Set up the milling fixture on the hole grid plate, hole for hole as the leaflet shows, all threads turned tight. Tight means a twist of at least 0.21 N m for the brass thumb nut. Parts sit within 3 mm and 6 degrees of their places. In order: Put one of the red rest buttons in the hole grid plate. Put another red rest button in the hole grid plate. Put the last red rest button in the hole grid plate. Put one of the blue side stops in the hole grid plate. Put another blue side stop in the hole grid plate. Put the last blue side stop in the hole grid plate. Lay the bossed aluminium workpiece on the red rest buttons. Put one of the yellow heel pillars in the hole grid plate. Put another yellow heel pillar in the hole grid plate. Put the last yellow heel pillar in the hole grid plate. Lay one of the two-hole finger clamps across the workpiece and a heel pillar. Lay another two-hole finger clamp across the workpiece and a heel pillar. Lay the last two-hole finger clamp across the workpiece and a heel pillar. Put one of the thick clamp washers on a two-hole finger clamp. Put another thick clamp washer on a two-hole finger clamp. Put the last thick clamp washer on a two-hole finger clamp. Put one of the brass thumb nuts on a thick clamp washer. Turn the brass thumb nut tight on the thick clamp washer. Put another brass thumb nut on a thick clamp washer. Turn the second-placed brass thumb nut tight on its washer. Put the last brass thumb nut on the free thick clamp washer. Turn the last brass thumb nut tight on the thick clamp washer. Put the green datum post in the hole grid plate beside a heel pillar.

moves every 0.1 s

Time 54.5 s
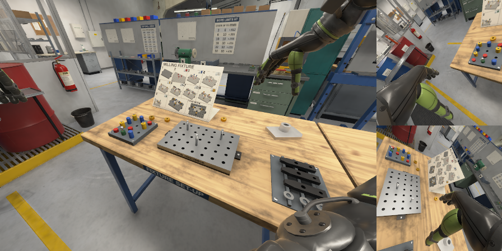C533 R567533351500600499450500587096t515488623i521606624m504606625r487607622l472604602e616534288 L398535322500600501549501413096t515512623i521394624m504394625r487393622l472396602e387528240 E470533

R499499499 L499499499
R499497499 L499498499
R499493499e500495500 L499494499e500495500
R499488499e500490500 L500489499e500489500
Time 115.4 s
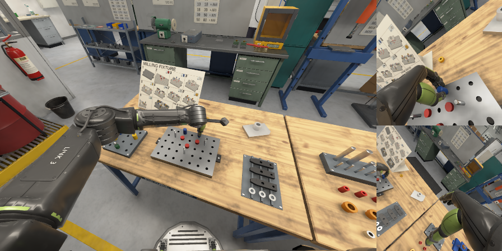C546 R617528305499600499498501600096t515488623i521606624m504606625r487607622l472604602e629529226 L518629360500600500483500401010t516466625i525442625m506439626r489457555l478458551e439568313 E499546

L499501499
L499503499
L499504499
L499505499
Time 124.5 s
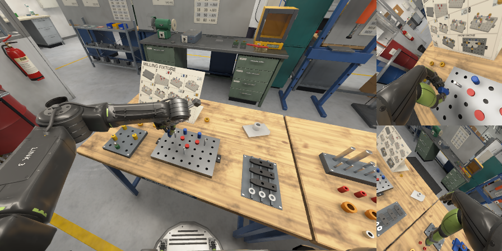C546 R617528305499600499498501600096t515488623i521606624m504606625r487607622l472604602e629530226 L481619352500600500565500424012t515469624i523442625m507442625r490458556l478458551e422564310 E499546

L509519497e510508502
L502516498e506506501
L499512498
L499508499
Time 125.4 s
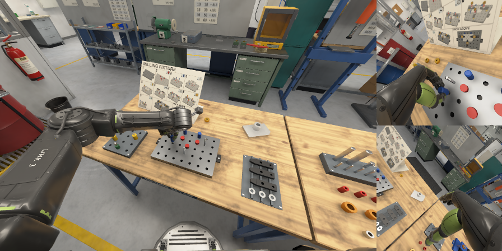C546 R617528305499600499498501600096t515488623i521606624m504606625r487607622l472604602e629529226 L483627351500600500565500424012t515469624i523442625m507442625r490458556l478458551e425568311 E499546

hold
hold
L498498499
hold
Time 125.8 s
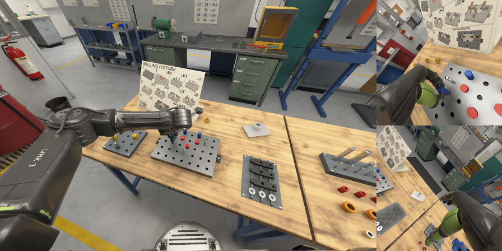C546 R617528305499600499498501600096t515488623i521606624m504606625r487607622l472604602e629529226 L483627352500600500565500424012t515469624i524442625m507442625r489457556l478458551e425568311 E499546

hold
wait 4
L499500499
L499501500
L499502500
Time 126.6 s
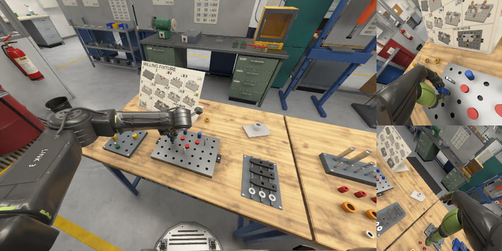C546 R617528305499600499498501600096t515488623i521606624m504606625r487607622l472604602e629529226 L482627352500600500565500424012t515469624i524442625m507442625r489457556l478458551e425568311 E499546

L499502499
L499502499
L499501499
L499501499
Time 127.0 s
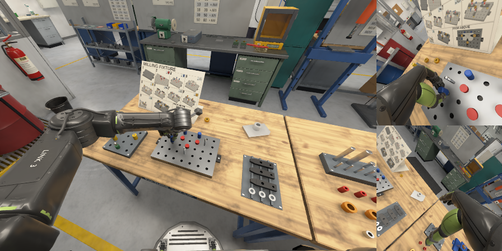C546 R617528305499600499498501600096t515488623i521606624m504606625r487607622l472604602e629529226 L482628352500600500565500424012t515469624i524442625m507442625r489457556l478458551e425569311 E499546

L499501499
L499501499
L499502499
L499502499
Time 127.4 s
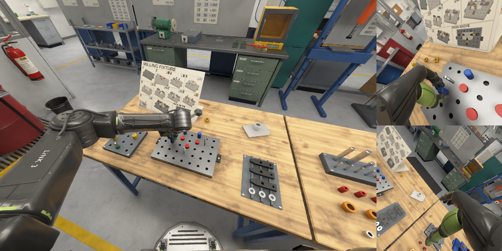C546 R617528305499600499498501600096t515488623i521606624m504606625r487607622l472604602e629529226 L482629352500600500565500424012t515469624i524442625m507442625r489457556l478458551e425569311 E499546

L499502499t502482494m499511495
L499503499
L499503499
L499502499
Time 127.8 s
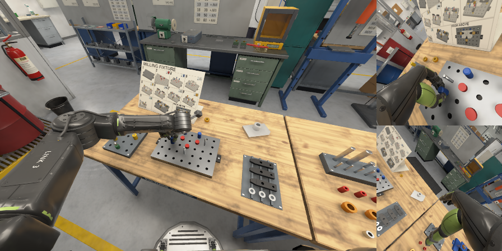C546 R617528305500600499498501600096t515488623i521606624m504606625r487607622l472604602e629529226 L482631352500600500565500424012t515469624i524442625m506442625r489457556l478458551e426570310 E499546

L499502499
hold
L499501499
hold
hold
